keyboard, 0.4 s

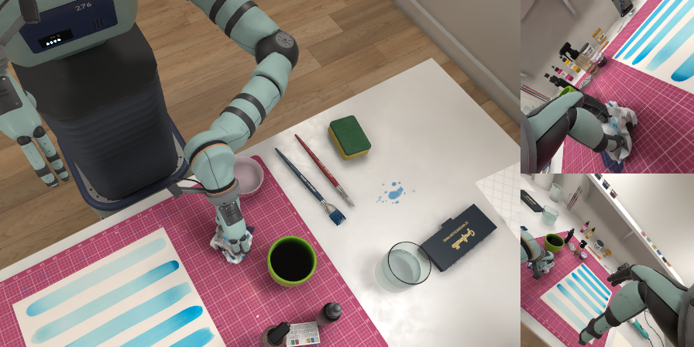R -256 488 280, 0 100 0, 52 0 -85, 81, tips 13 -10 103, 18 89 104, 3 90 105. L -14 813 265, 0 100 -1, -52 1 85, 34, tips 13 -16 105, 18 -64 105, 4 -62 105. Camera 1579, 5 89 45, 100 -5 0

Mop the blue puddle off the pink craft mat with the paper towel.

L> d13 w19 z2 index 0 1 0
